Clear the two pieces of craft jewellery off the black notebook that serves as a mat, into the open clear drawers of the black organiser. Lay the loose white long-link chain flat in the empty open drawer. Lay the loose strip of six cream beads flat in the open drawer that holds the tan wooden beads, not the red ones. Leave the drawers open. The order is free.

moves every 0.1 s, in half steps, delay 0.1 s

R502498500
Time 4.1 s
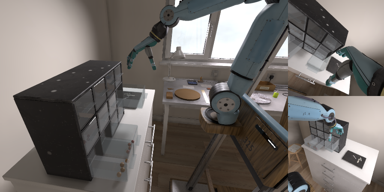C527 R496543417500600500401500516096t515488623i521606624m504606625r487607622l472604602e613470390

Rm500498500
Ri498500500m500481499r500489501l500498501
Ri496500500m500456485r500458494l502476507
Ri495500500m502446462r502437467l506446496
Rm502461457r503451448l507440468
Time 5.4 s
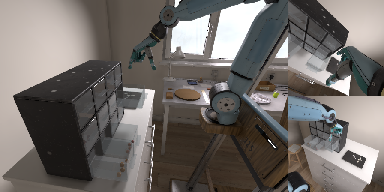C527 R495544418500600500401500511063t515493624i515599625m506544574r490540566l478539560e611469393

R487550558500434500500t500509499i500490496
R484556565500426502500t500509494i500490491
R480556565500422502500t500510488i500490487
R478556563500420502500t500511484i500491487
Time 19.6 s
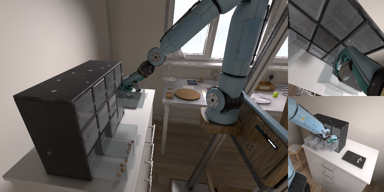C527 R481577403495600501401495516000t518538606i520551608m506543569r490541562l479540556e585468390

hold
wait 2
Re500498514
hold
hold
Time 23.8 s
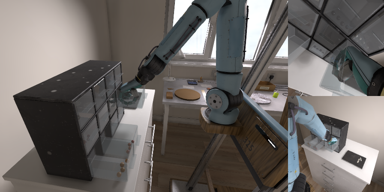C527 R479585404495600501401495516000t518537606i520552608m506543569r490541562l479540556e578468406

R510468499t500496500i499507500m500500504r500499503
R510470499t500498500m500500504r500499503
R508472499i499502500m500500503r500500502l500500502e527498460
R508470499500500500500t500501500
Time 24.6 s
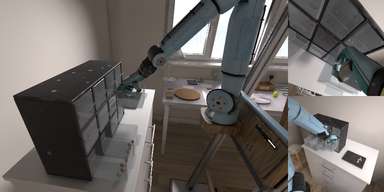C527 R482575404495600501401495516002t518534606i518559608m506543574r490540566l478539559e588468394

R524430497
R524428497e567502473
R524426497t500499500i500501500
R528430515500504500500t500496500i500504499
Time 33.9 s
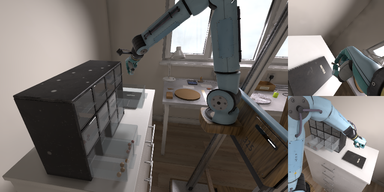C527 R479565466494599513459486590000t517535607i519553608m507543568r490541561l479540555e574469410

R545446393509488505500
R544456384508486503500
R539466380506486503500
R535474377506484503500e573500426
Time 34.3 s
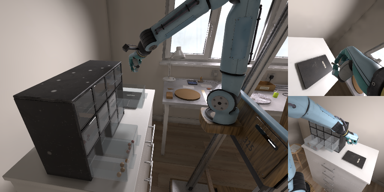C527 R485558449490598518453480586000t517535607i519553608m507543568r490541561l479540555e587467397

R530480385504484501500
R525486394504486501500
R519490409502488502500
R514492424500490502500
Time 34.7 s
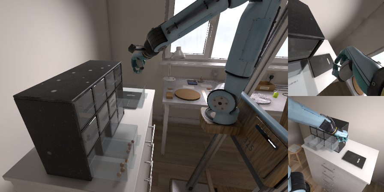C527 R489555432488597520447477581000t517535607i519553608m507543568r490541561l479540555e597468388

R510494440500492500500
R507494457500492500500
R505496473
R502498486
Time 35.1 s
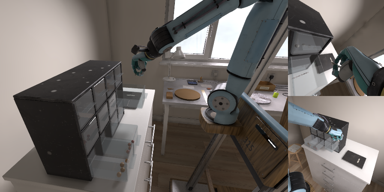C527 R490554424486597519443476579000t517535607i519553608m507543568r490541561l479540555e600468385

hold
hold
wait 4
R500500502
hold
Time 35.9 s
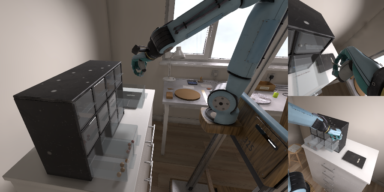C527 R490554423486597519443477579000t517535607i519553608m507543568r490541561l479540555e600468385

Rt501504498i500499499r500500499
hold
hold
R506498483500498502500
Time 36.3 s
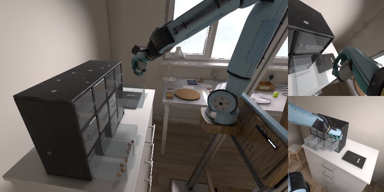C527 R490555423486597519443477579000t517536606i519554608m507543568r490541561l479540555e600468385

R508498465502496502500
R509498440502492502500
R507500427502488502500
R507502414500486500500
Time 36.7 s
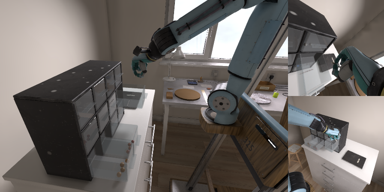C527 R490555416485597519440475576000t517536606i519554608m507543568r490541561l479540555e603469383

R504504409500484500500
R502508405500484500500
R500512403500484500500
R500514405500484500500
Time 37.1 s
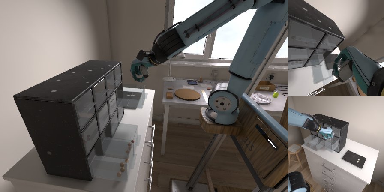C527 R491556401483597518434475571000t517536606i519554608m507543568r490541561l479540555e604469383

R498516407500484500500
R497516412500482500500
R495518414500482500500
R494518418498482500500
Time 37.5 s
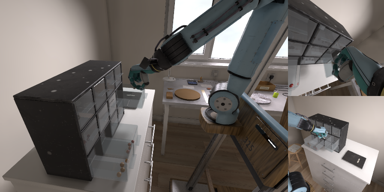C527 R490559387481597517428475564000t517536606i519554608m507543568r490541561l479540555e602469384

R494520420498484498500
R492518424498484498500
R493518426498484498500
R491516431498482498500
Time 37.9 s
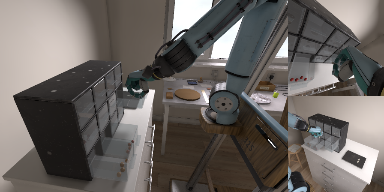C527 R488562373481597514421476557000t517536606i519554608m507543568r490541561l479540555e595468387

R491518433498482498500
R490516437498482498500
R490518439498484498500
R490516441498484498500
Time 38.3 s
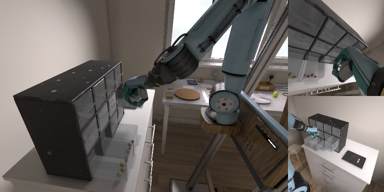C527 R487565364480597512417477550000t517536606i519554608m507543568r490541561l479540555e587468391

R489516443498484496500
R489516445498484496500
R489516447498484496500
R489518449498484496500
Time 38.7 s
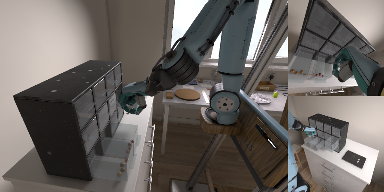C527 R485568355481598509412479543000t517536606i519554608m507543568r490541561l479540555e577468395

R488518451498484496500e434512523
R488518453498484496500
R486518453498484496500
R488518455498484496500
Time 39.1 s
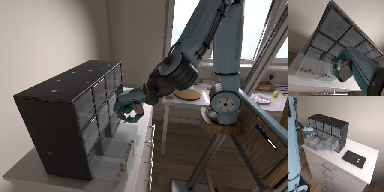C527 R483571347483598507408482536000t517536606i519554608m507543568r490541561l479540555e567470398

R486520455498484496500
R486522457497484494500
R486524457497484494500
R486526457497484494500
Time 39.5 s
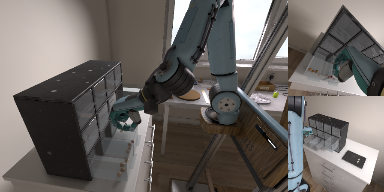C527 R480574340485599504405485528000t517536606i519554608m507543568r490541561l479540555e557473399

R485528460499484494500
R483532462499484494500
R482536466499486494500
R482538472498488496500e436530502
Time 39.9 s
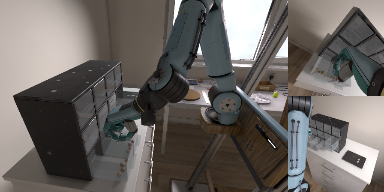C527 R477579334488599503403488519000t517536606i519554608m507543568r490541561l479540555e548477399

R484540482
R485542492
R486542498500498500500
R486542500
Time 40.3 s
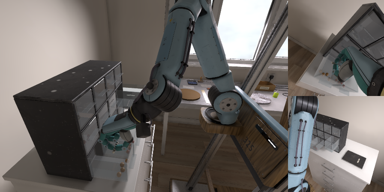C527 R475586332489599502402489516000t517536606i519554608m507543568r490541561l479540555e539481399

R484542502
R484544504
R484544502
R484546500
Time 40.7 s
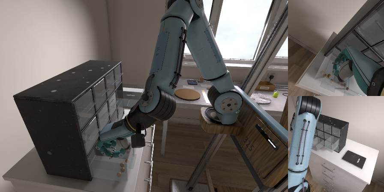C527 R472593332489599502402489516000t517536606i519554608m507543568r490541561l479540555e533485399

R484546500
R486542500
R488536500
R492524499
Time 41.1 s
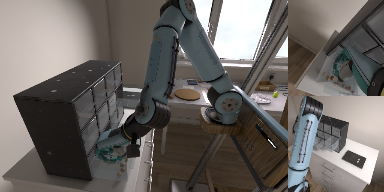C527 R469600332489599502402489516000t517536606i519554608m507543568r490541561l479540555e527489397

hold
hold
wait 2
R502500500e495506505
R500506500
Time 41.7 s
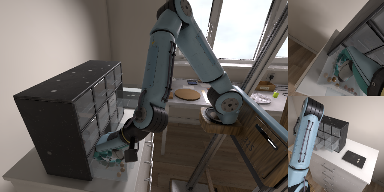C527 R468602332489599502402489516000t517536606i519554608m507543568r490541561l479540555e525491397

R500510500t501502499i501497499
R498512500
R498512500
R496512501500500498500
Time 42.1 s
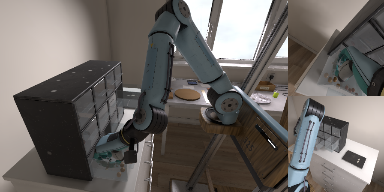C527 R468604332489599502402489516000t518536607i519554608m506543568r490541561l479540555e523492397

R496512501
R496512501
R496512501
R496512501
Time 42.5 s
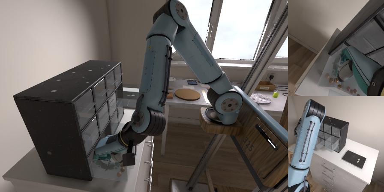C527 R467606332490600502402490516000t518536607i519554608m506543568r490541561l479540555e521494397

R496512502
R496514502
R496514502
R498514500
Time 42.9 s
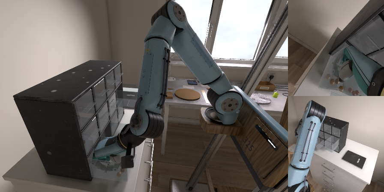C527 R466608332490600502402490516000t518536607i519554608m506543568r490541561l479540555e520496397

R498512500
R500512500
R500512500
hold
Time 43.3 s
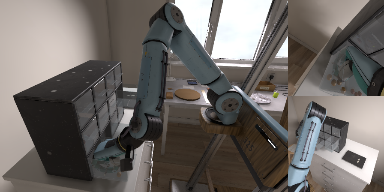C527 R466611332490600502402490516000t518536606i519554608m506543568r490541561l479540555e518497396

R502498500
hold
hold
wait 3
Rt500501500
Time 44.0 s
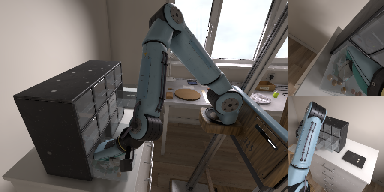C527 R466611332490600502402490516000t518536606i519554609m506543568r490541561l479540555e518497396

Ri500499500
Rt500499500i500501500
hold
Rt500498500i500502500
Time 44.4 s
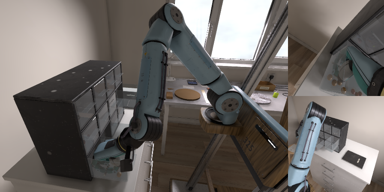C527 R466611332490600502402490516000t518535606i519555609m506543568r490541561l479540555e518497396

Rt500498500i500502500
Rt500495502i500504500
Rt500495500
Rt500495501
Rt500496500
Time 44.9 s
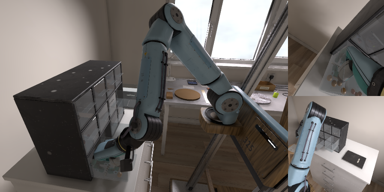C527 R466611332490600502402490516006t518531606i519559609m506543568r490541561l479540555e518497396

R502496502
R504486501500500502500
R508472501t500500499
R516456498t500502500i499502499m500500502r500500502l500500501
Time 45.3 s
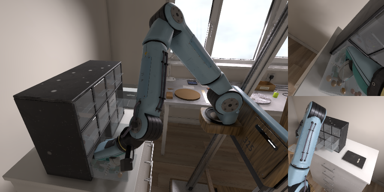C527 R466609332490599502402490516008t518528606i519559609m506543568r490541561l479540555e520496396

R522444497t500504500m500500504l500500502
R526436497t500504500m500500504r500499503
R526434501t500503500m500500503r500500502l500500502
R526432501r500500502l500500502
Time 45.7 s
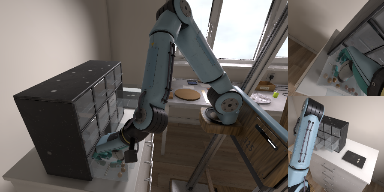C527 R469600332489599502402489516004t518533606i518561608m506543573r491540564l479540557e527489397

R526434501m500500501r500500502
R526434499e556462511
R528434496t500497500i499503500l500499501e556464511
R530434496t500493502i499506500e558466509
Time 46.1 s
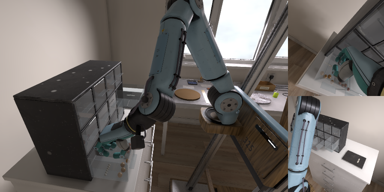C527 R473590332489599502402489516004t518533606i518562608m506543574r491540566l478539559e536483399

R532434496t499491501i499509500
R539440493t499490500i499510500m500500501
R546446494t498490501i499510500
R553454491t498489503i498510503
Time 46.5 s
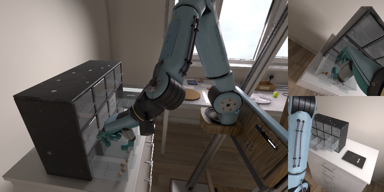C527 R479580331489599502402489516023t517521607i517574608m506543574r491540566l478539560e546478399

R556460493t497489508i498510508
R555468491t499489512i499511513
R549474492t500490513i500511514
R533484494t503491508i500510508
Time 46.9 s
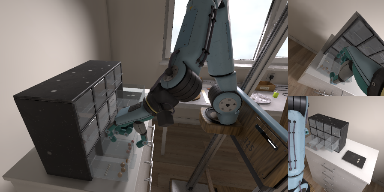C527 R487575330489599502402489516045t515506620i515589622m506543575r491540566l478539560e557473397

Rt501490504i500506503
Rt501489501i500509500
Rt502488500i501510499
Rt499491498i500508498
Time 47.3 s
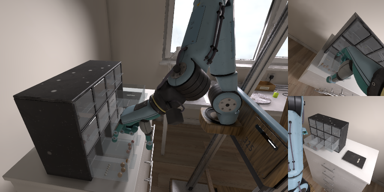C527 R489574329489599502402489516067t517491624i515604624m506543575r491540566l478539560e559473397

Rt498495499
hold
hold
Ri500503499
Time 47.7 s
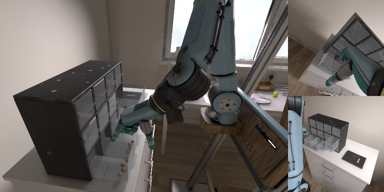C527 R489574329490599502402489516070t515488623i515602625m506543575r491540566l478539560e559473397

hold
hold
hold
hold
hold
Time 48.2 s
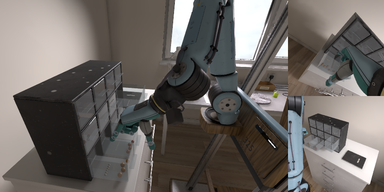C527 R489574329490599502402489516071t515488623i515605624m506543575r491540566l478539560e559473397

hold
hold
hold
hold
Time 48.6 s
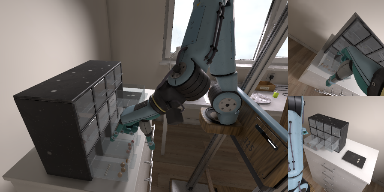C527 R489574329490599502402489516071t515488623i515605624m506543575r491540566l478539560e559473397

hold
hold
hold
hold
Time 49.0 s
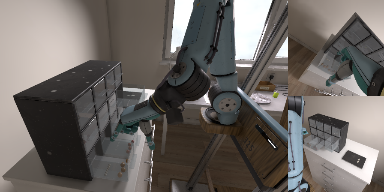C527 R489574329490599502402489516071t515488623i515605624m506543575r491540566l478539560e559473397

done
